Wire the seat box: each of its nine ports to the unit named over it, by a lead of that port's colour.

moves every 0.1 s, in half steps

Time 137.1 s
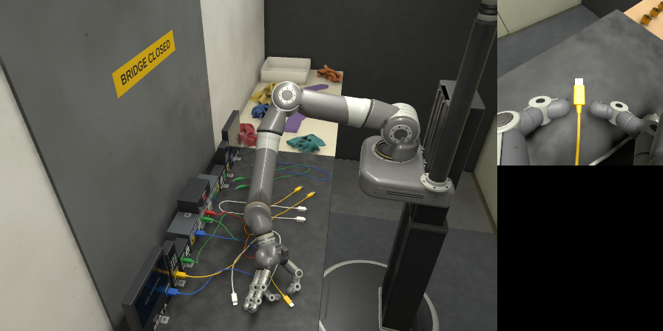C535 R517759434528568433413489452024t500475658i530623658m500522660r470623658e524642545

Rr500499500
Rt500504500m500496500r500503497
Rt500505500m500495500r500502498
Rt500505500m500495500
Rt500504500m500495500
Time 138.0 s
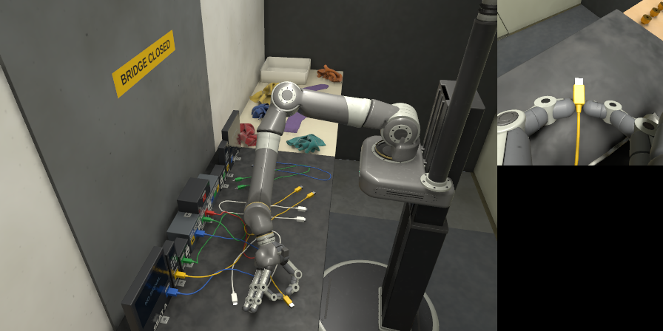C535 R517759434528568433413488452010t500481659i530623658m500515661r470624658e524642545

Rt500503498i500499501m500494497r500499501
Ri500499501r500498502
Rt500503498m500494498r500498502
Rt500504498i500499500m500493497r500497502
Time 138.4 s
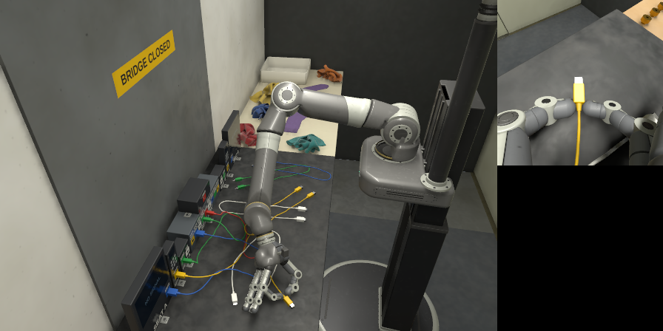C535 R517759434528568432413488452009t500482658i530621660m500514660r470624658e524642545

Rt500505497m500492496r500496503
Ri500499501m500491496
Rt500506497i500496503m500490495r500493506
hold
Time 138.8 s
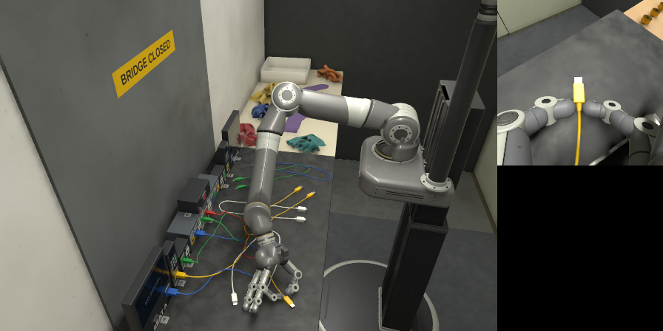C535 R517759434528568433413489452009t500482658i530620661m500514660r470624658e524642545

hold
Rt500508496i500497502m500488494r500493506
hold
Rm500486493
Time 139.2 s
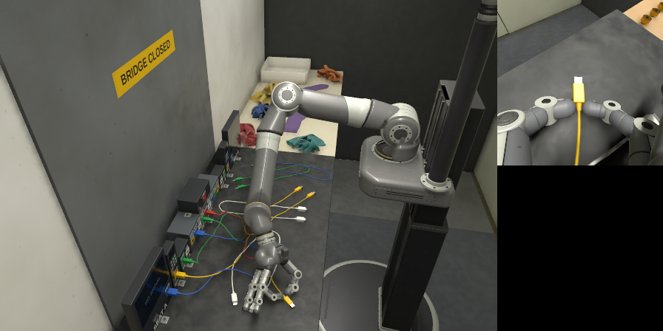C535 R517759434528568433413488452009t500482658i530614665m500514660r470623659e524642545

Rt500509495i500498501m500486492r500494505
hold
Rt500510495i500498501m500484491
R501500501
R501486501t500511494i500499501m500483490r500493506
R500470503502506496500
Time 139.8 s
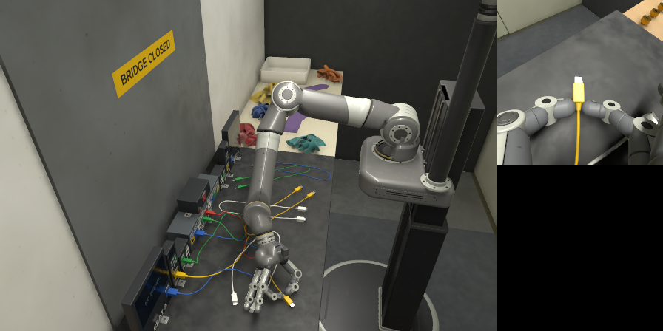C535 R517758434529568433413489452008t500482659i530612667m500513660r470620661e525641545

R493448510506520494500t500512493i500498502m500482489r500495504
R484430518512536492500t500512492i500495503m500481488
R474426530516550491500t500513492i500493504r500497502
R464430540517558489500m500480487r500497502
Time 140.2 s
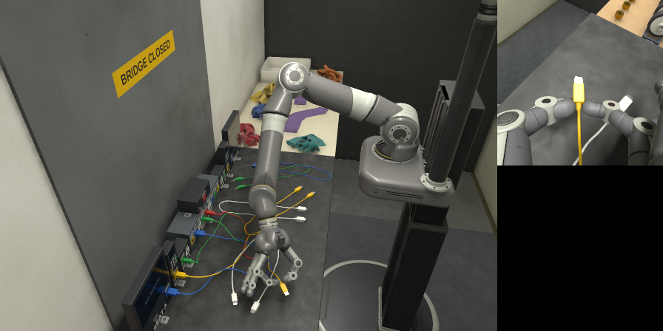C535 R513744438514572433403497476008t500482659i530607669m500513660r470614666e531623548

R455442548516560488500m500479487r500497502
R450454552514562489500t500514491i500499501m500479486r500497502
R446466554513564490500t500515491i500501500m500478486r500497502
R443472554512564492500t500515490m500477485
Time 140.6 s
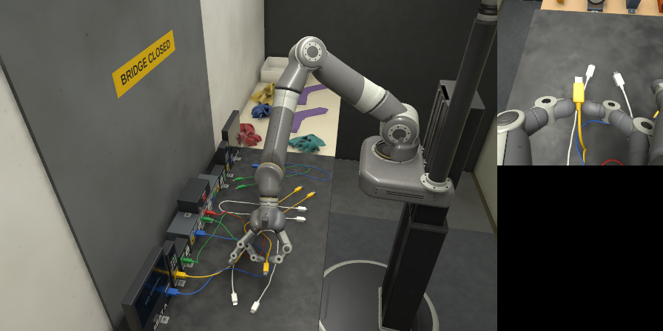C535 R501733450490580440403506524008t500482659i530605671m500513660r470611668e542603546

R442478555509564495500t500516490r500498501
R441482554509564497500
R439490555510564499500t500517489i500499500m500476483r500498501
R438496553510564502500m500475483r500497502
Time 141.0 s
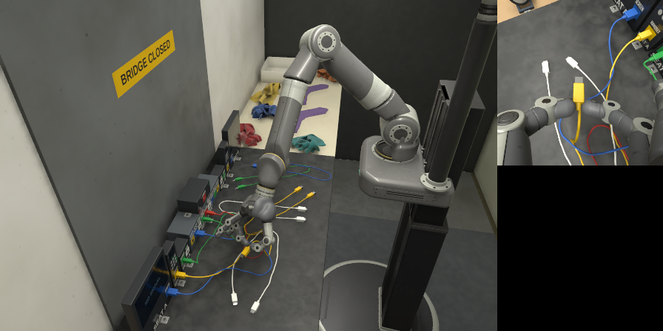C535 R488729463466584457427506568008t500482659i530606671m500513660r470609669e549593538

R438502551508566506500
R438510551507566510500t500518488i500499501m500474482r500496502
R436518549507564513500
R436528546507564516500t500519487i500498501m500473480
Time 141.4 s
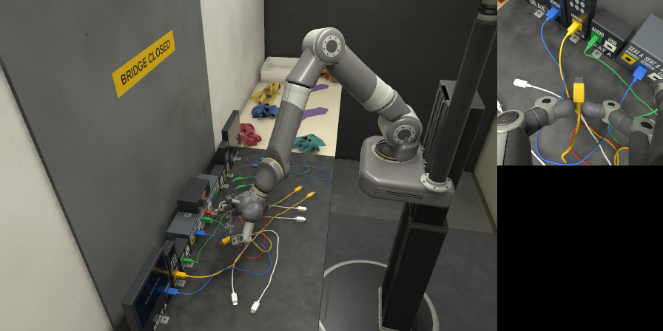C535 R473731475446582483469500595008t500482659i530605671m500513660r470604672e549593528

R439540541505562520500i500498501m500472480r500498501
R442550535505560526500
R448556527505552526500t500520486i500499501m500471479r500498501
R459556517505538523500
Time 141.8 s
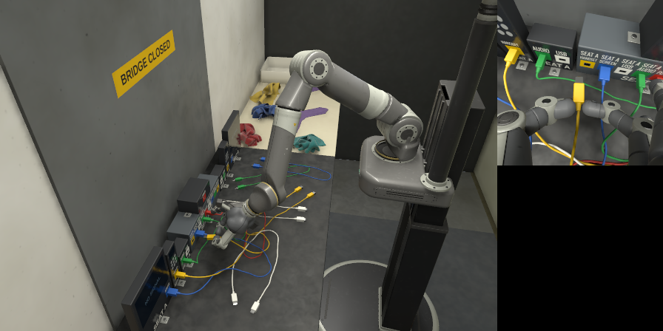C535 R460741484432573513514496599008t500482659i530603672m500513660r470603672e538607517

R470548509504522513500i500498501m500470478r500498501e466566467
R480538505503510506500t500521485i500498501m500469477e476548487
R491522503t500523485i500497501m500467476r500497501
Rt500520487i500495502m500471480r500494503
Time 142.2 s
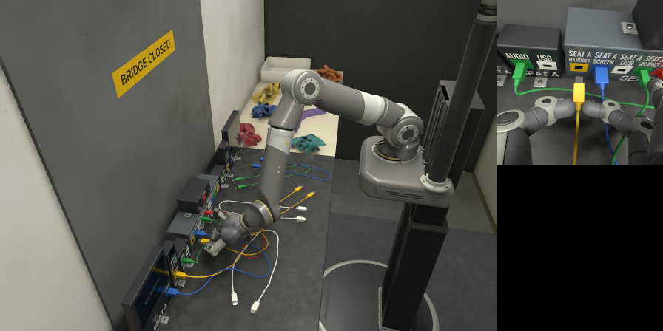C535 R455748486430568522525495597008t500482659i530601674m500513660r470601673e533617513

Rt500517489i500492503m500475484r500491504
Rt500518488i500494503m500474483r500493503
Rt500520486i500497502m500471479r500496502
Rt500523484m500468476r500499501
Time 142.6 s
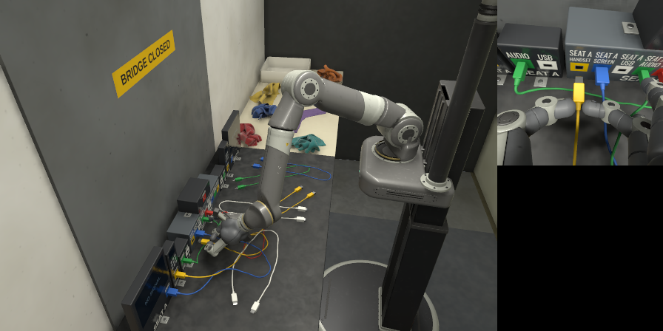C535 R455748486430568522525495597008t500482660i530594676m500513661r470594676e533617512

Rt500524483i500508496m500466474r500508497
R500500500499500501500i500522487r500520489
Ri500523486r500522486
Ri500522485r500522485
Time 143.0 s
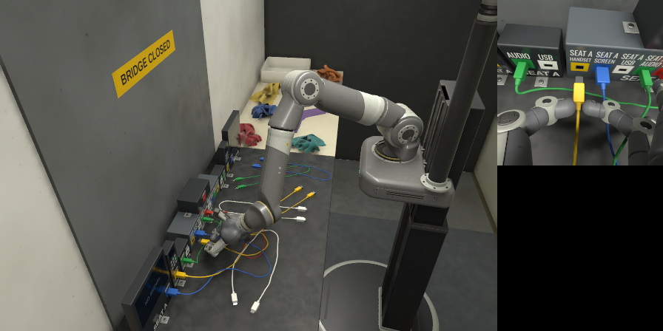C535 R455749485429568521525496597008t500482660i530611667m500513661r470611668e533617513

Ri500515488r500515488
hold
hold
R500500500r500502498
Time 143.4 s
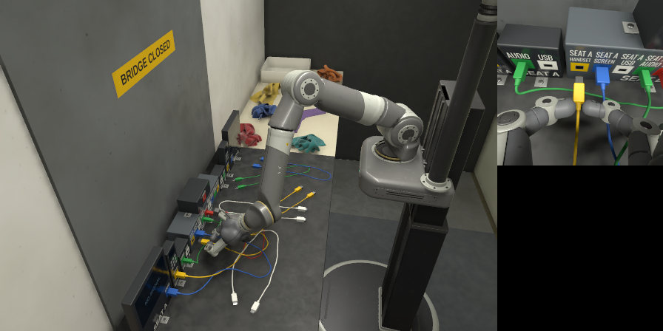C535 R455749485429568521525496597008t500482660i530626656m500513661r470626656e533617513

hold
hold
R490502504
R480502505497500500500
R479502506
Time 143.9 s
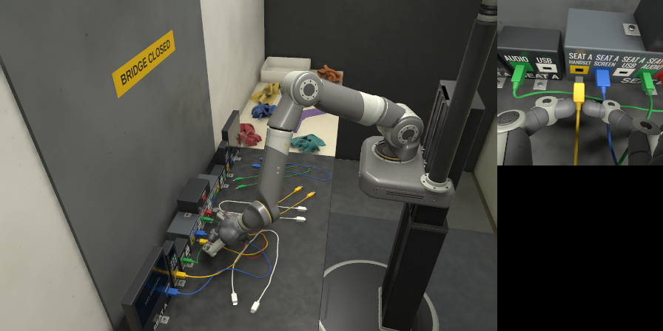C535 R453749486429568521525497597008t500482660i530626655m500513661r470626655e532618513

R483500505
R489500503
R490500501
R491500503
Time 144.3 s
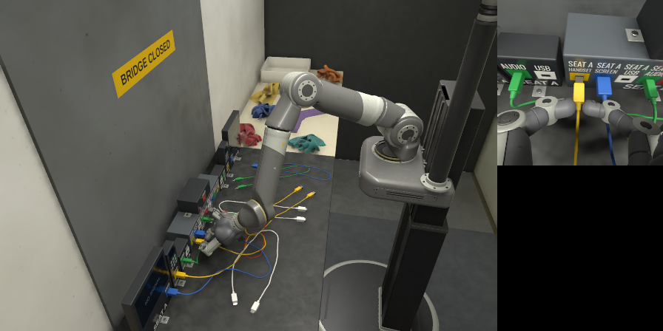C535 R450749487430568520525497597008t500482660i530626655m500513661r470626655e532619514

R494498503
R496498501
hold
hold
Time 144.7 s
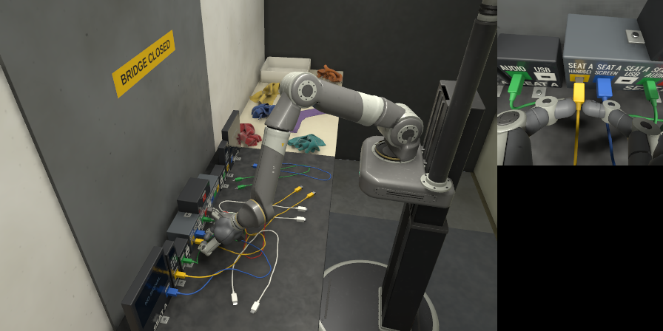C535 R449749487430568520525497597008t500482660i530626655m500513661r470626655e532619514

R491498503
R487498504
R480498505
R474498508
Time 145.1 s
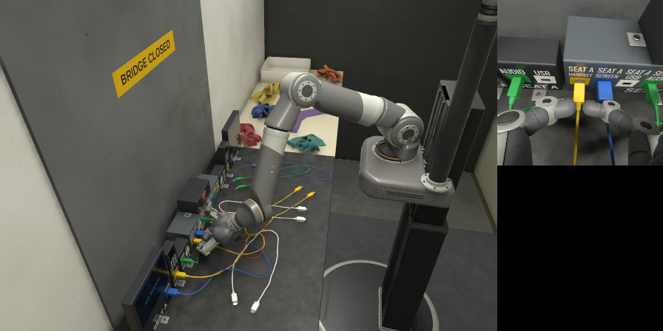C535 R448749487430568520525497597008t500482660i530626655m500513660r470626655e532619514

R474498508
R470498509
R470498509
R471500511
hold
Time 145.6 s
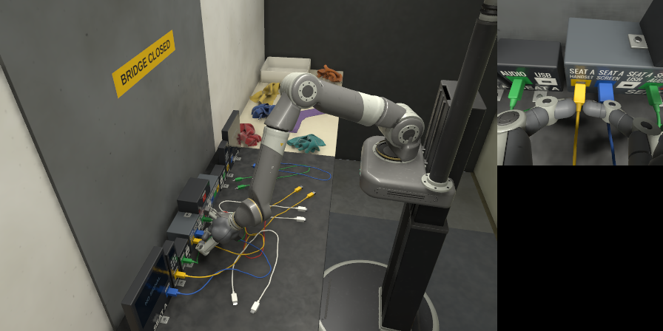C535 R447749487430568520525498597008t500482659i530626655m500514661r470626655e531620514

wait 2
R469500510
R467498512
R467498512
R470498512
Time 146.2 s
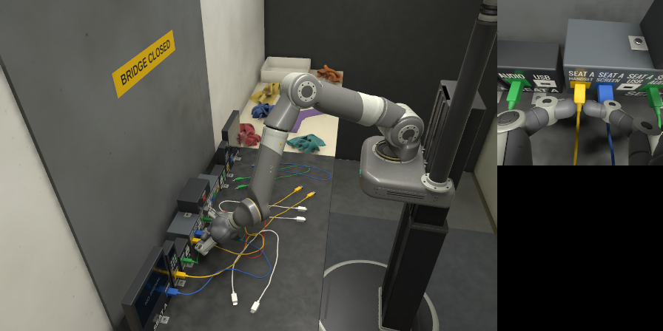C535 R447749487430569520525498597008t500483659i530626655m500514661r470626655e531620515

hold
R467498512
hold
hold
R484498507t500493500i500499501m500504499r500498502
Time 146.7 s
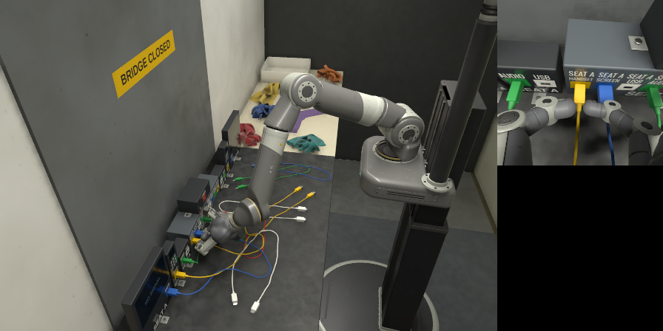C535 R447749487430568520525497597008t500482659i530626655m500514661r470626655e531620515

R500498503t500490500m500512499
R508500500t500489500m500514499
R517500498t500492500m500511501
R514496498t500498500m500504501
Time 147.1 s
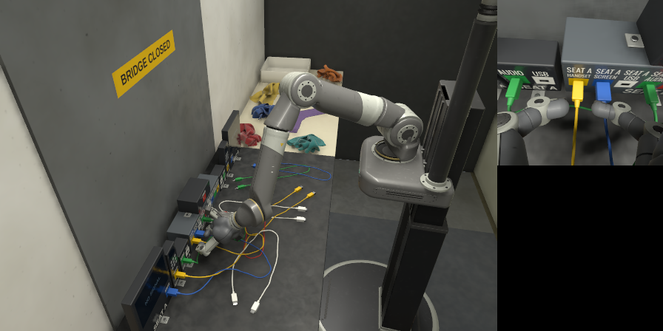C535 R448749487429568520525497597030t500473658i530625656m500526660r470625657e532619514

R510494496t500501499m500499500
R510486496t500502500m500497500
R514476495500498500500
R531472490500490497500e515466516
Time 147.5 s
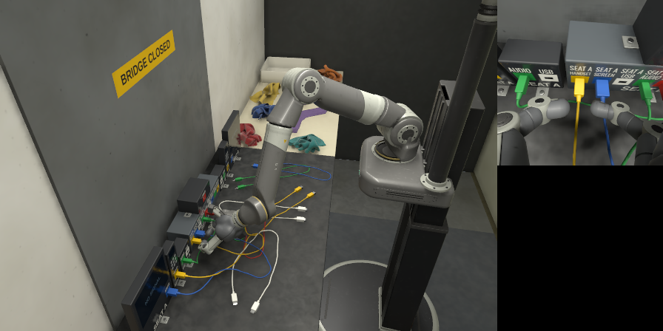C535 R452745486429568519523497597026t500474658i530625656m500523660r470624657e533616514

R551472482500478492500
R565470469499462487500
R571468455500446483500
R566470448502438482500
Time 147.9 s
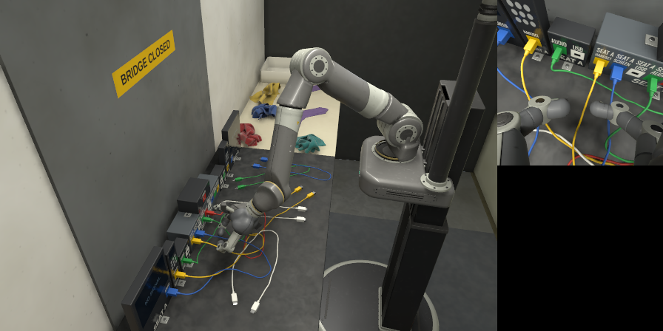C535 R466738477434575497490495599025t500474658i530625656m500523660r470624657e540604521

R558476442503436483500
R545480440503436486500
R536484436503436489500
R527488438504434493500
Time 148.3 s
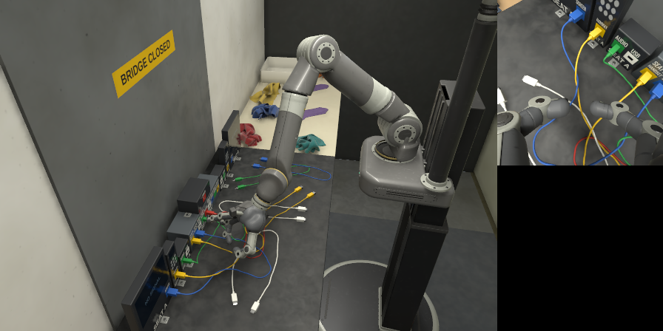C535 R476734463449581471444495583025t500475658i530625656m500523660r470624657e545596526

R523494437503434497500
R517500440499434501500
R513508441494434503500
R506516445490436504500
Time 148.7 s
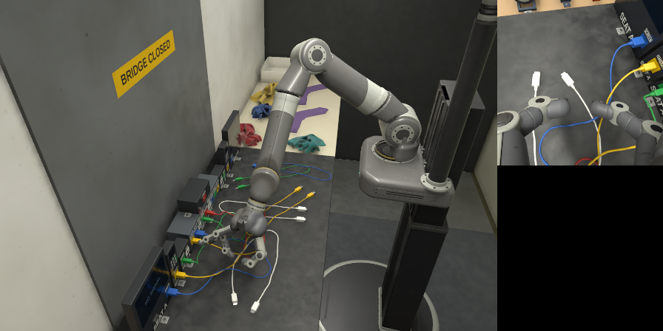C535 R481735449468580449411494546025t500475658i530625656m500523660r470624657e541602534

R500522448489436505500
R491534456484436507500e447610564
R487544463481438507500
R481550474482448504500
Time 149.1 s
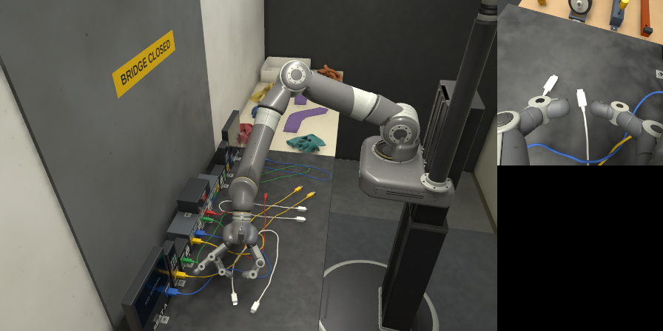C535 R480743439493573432400491501025t500475658i530625656m500523660r470624657e530624545

R478554485484458501500
R480552494489474500500
R484542501493490501500
R491522503
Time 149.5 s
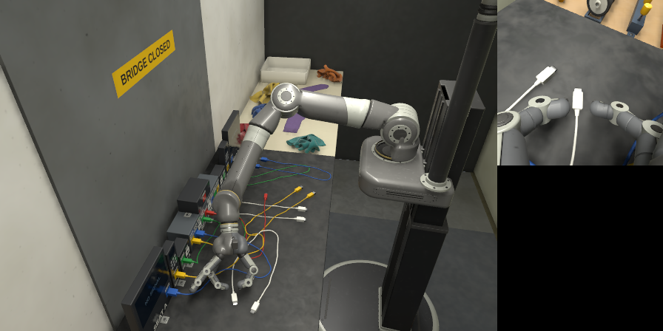C535 R476753438505568427402491485025t500475658i530625656m500523660r470624657e524644547

R499506501500500500500
R500502500
hold
R500502500
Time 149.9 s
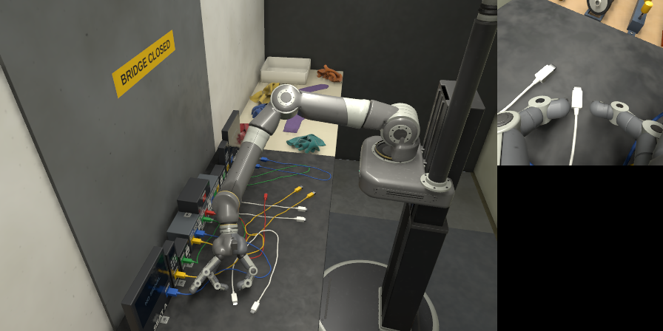C535 R476753438505568427402491485025t500475658i530625656m500523660r470624657e524645547

R500510500
R500520497499502501500
R499524499
R500520500
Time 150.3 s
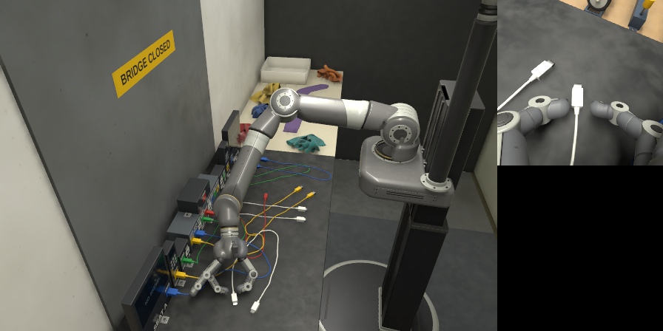C535 R476757438504568426402490485025t500475658i530625656m500523660r470624657e524648547

R501516501
R500510500
R500506500
hold
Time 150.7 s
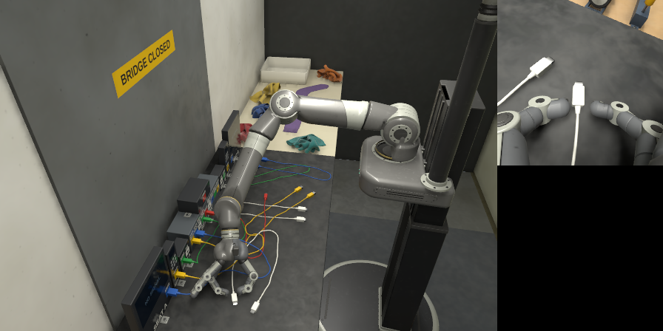C535 R476759438503568426402489485025t500475658i530625656m500523660r470625656e523650547

hold
R500502500t500503500m500496500
Rm500495500
R500500500t500504500
Rt500504500m500495500
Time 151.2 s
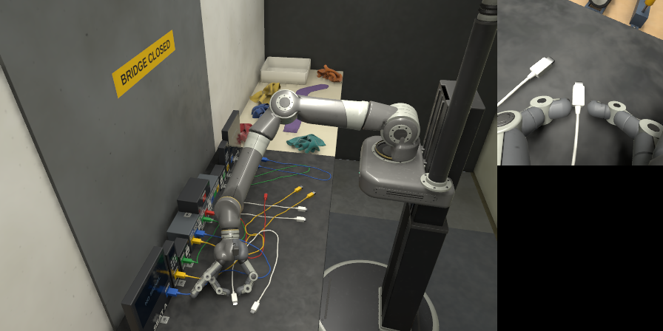C535 R476759438503568427402489485019t500477658i530625656m500519660r470625656e523649547

Rt500504500m500495500
hold
Rt500504499m500495500
Rt500503498i500499501m500495498r500499501
Ri500496503m500495497r500496503
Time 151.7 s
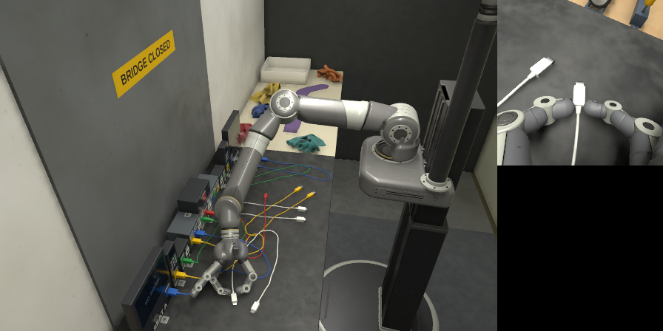C535 R476759438504568427402489485011t500480658i530625657m500515660r470625657e523649547

Rt500503498i500496504m500494497r500495504
R500502500i500496504r500494505
Ri500497503r500495504
Rt500504498i500497503
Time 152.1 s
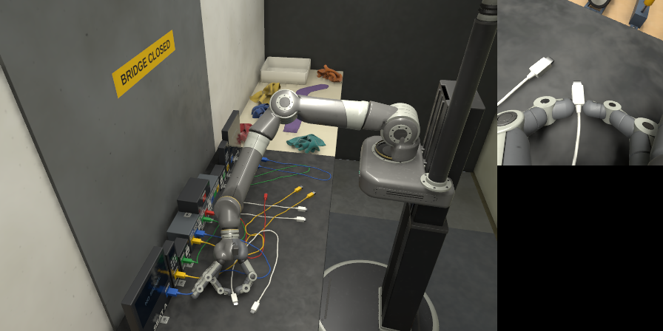C535 R476759438503568427402489486010t500480658i530620661m500514660r470623658e523649547

Ri500498501m500494497r500495504
hold
Rt500505497i500499501m500492496
Rt500506497i500497502m500491496r500495504
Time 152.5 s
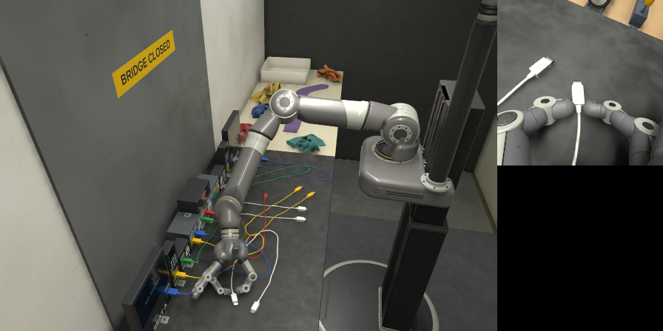C535 R476759438503568427402489486010t500481658i530619662m500514660r470623658e523649547

hold
Rt500507497i500498501m500490495
Rt500508496i500498501m500489494r500495504
hold
R503502500i500498502m500487493r500495505
R503488500t500509495i500498501m500486493
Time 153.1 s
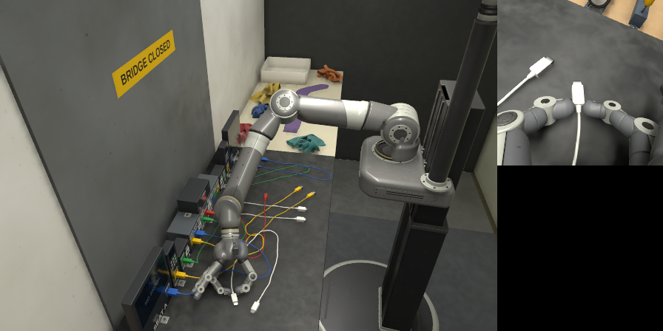C535 R476759438503568427402489486010t500481658i530614665m500514660r470623658e523649547

R504472499502502496500t500510495i500498501m500486492r500492506
R504446502504514496500i500498501m500485492r500496503
R508426506509526497500t500511494i500498502m500484491r500497502
R507420513511536497500i500497502m500483491r500494504e530388497
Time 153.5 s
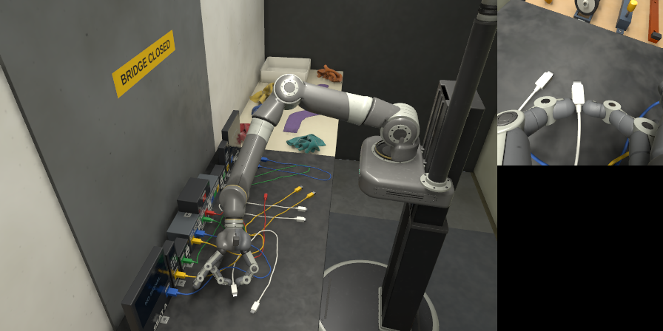C535 R477745439494571430400491499010t500481658i530612667m500514660r470616664e526636547

R505428517513542496500t500512494m500482490e537386484
R502434520514546495500t500512493m500482489e543382462
R501440524514552495500t500513493m500481489r500497502e553380436
R496448528513558493500t500513492m500480488e562384417
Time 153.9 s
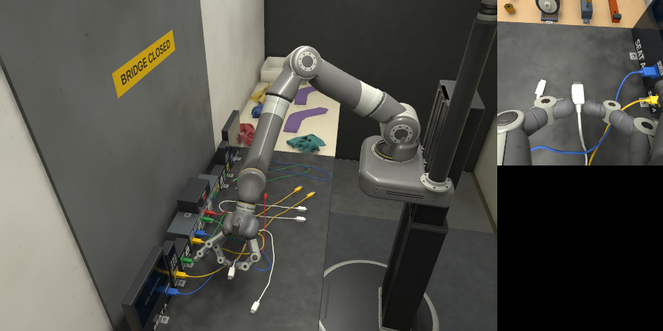C535 R477732444473578444407494536009t500481659i530609668m500514661r470610668e536610540

R492460535510560493500i500500501m500480487
R485468539506562494500
R482480542504564496500t500514491i500498501m500478486r500499501e558442404
R480490543501566499500e548462408
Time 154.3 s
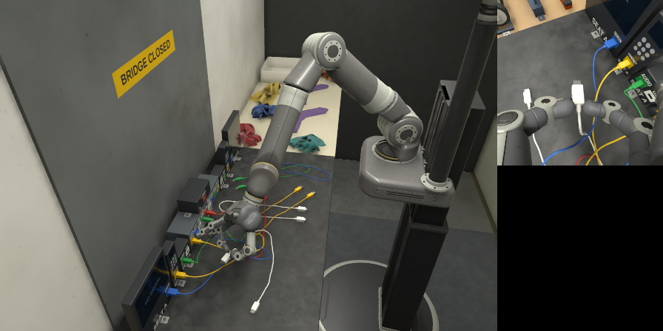C535 R473726453455581462432496573009t500481659i530608670m500514661r470609669e548593522

R476504550500574503500t500515491i500499500m500477485r500498501e542476399
R475512543498568507500t500516490i500499500m500476484e525498410
R471528542498564510500e505520421
R462540541498564513500i500498501m500475483r500498501e488538423
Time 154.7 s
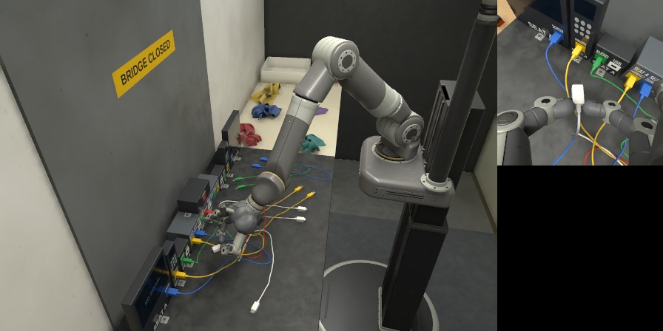C535 R466730464438578489478497598009t500481659i530606670m500514661r470607670e554592505

R454554538500562517500e472562421
R448564533501558518500t500517489i500499501m500474482r500498501
R448570527502548517500
R453564520504536513500t500518488i500498501m500473481r500498501
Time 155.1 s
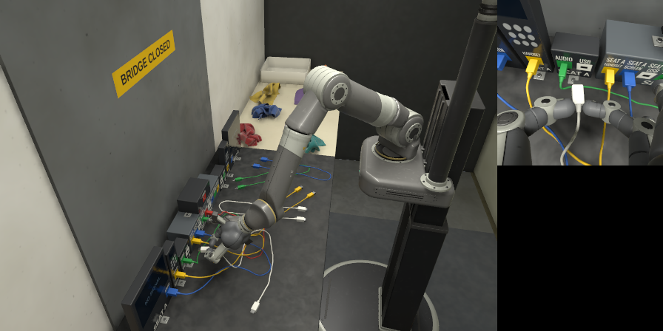C535 R455743472430570516519497598009t500481659i530605671m500514661r470605671e547607490

R467550512504520507500
R480534505t500519488i500498501m500472480r500498501
R490518504t500520487i500498502m500470479r500497502
R496506501500500500500t500518489i500494503m500473482r500494503
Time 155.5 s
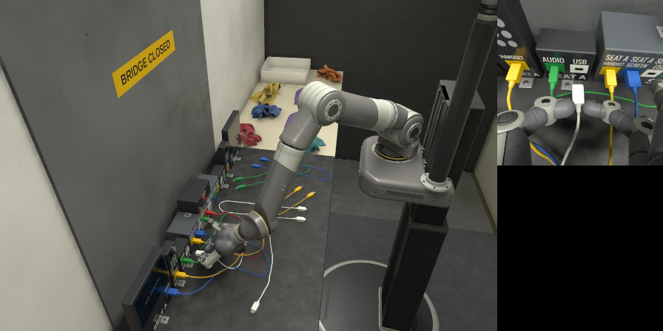C535 R451749473430568521525496597009t500481659i530603672m500513661r470603672e543617486

Rt500515491i500492504m500478486r500492504
Rt500514492m500480488r500492504
Ri500496502
R500500500499500501500
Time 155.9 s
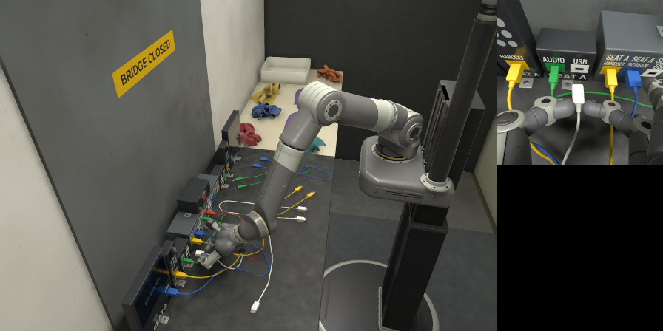C535 R451749473430568521525496597009t500481659i530595676m500513661r470595676e543617485

hold
hold
Ri500507497r500507496
Ri500520489r500521488
Ri500522486r500523486
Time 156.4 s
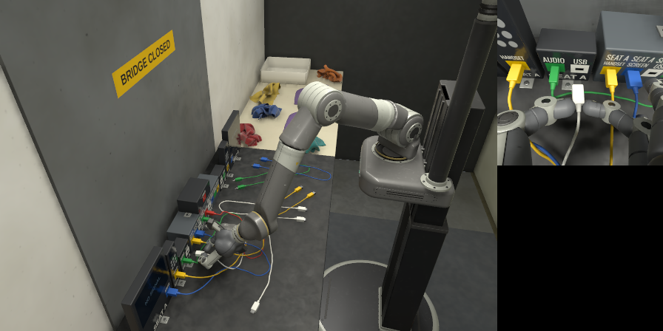C535 R451749473429568521525497597009t500481659i530602673m500514661r470602673e543617486

Ri500522485r500521485
Ri500516488r500515488
hold
hold
